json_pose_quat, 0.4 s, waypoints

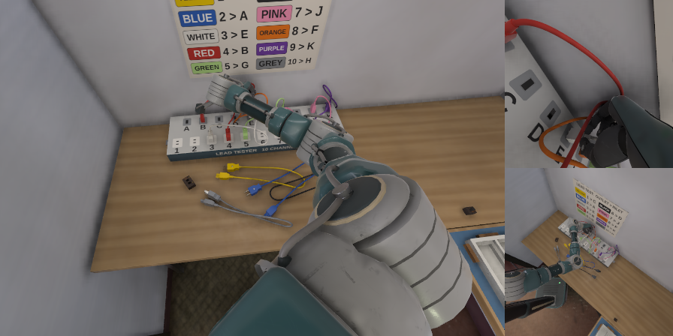R 565 -499 88, -32 -42 -85, 79 -61 1, 0, tips 16 38 121, 16 58 122, 6 43 74, -10 40 64, -21 40 57. Base. Head -45 57. Camera 102 -54 692, 38 -38 -84, -71 -71 0
{"arm": {"position": [0.565, -0.499, 0.088], "rotation": [0.123, 0.865, 0.422, -0.244], "gripper": 0.000, "thumb": [0.016, 0.038, 0.121], "index": [0.016, 0.058, 0.122], "middle": [0.006, 0.043, 0.074], "ring": [-0.010, 0.040, 0.064], "little": [-0.021, 0.040, 0.057]}, "base": [0.000, 0.000, 0.000], "head": [-0.783, 1.001]}

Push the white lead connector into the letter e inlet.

{"arm": {"position": [0.565, -0.500, 0.087], "rotation": [0.121, 0.866, 0.420, -0.245], "thumb": [0.017, 0.049, 0.118], "index": [0.017, 0.049, 0.120], "middle": [0.006, 0.043, 0.069], "ring": [-0.010, 0.040, 0.060], "little": [-0.020, 0.041, 0.055]}}
